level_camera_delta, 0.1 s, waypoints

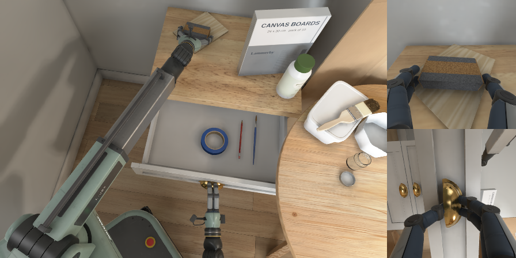R 105 982 178, 1 -2 100, 0 -100 -2, 11, tips 0 -11 143, 12 17 146, -12 16 144. L 39 849 802, 23 45 86, 96 0 -26, 119, tips 0 68 146, 12 -68 147, -12 -69 147. Camera 1006, 3 92 39, 100 -4 0

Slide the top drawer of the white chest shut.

R499501501498498500489t500521488i500476487m500492501 L497488489500499500507t500507499i500494500m500495500
